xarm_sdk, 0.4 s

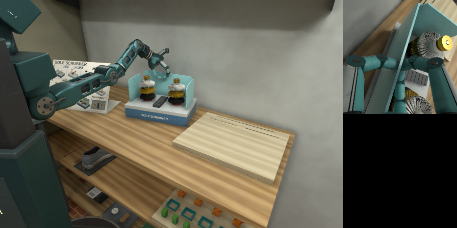R 638 -404 1002, -22 -64 -74, -95 31 1, 1, tips 0 -14 136, 4 3 137, -6 4 137. Base. Camera -546 -520 1366, 89 7 -45, 8 -100 0
arm.set_servo_cartesian([637.6, -403.9, 1001.6, 179.0, -42.6, -107.3])
arm.set_gripper_position(5)
arm.move_thumb(0.0, -13.7, 135.9)
arm.move_index(4.5, 2.6, 136.7)
arm.move_middle(-6.5, 3.7, 136.8)
base.move(0.0, 0.0, 0.0)

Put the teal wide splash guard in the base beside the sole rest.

arm.set_servo_cartesian([640.0, -407.4, 996.5, 179.3, -44.5, -107.7])
arm.set_gripper_position(18)
arm.move_thumb(0.0, -1.7, 126.9)
arm.move_index(-13.5, -7.4, 119.6)
arm.move_middle(11.0, -6.0, 120.2)
